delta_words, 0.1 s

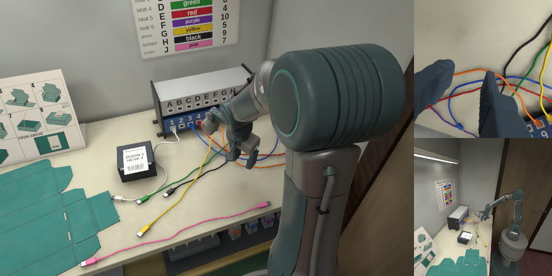R 90 631 614, 8 95 30, -77 -14 62, 38. Base. Camera 724, -1 67 75, 100 2 0

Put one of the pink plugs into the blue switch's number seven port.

R right 7 down 2 near 20 tipnear 1 cw 5 tipright 1 B500500500
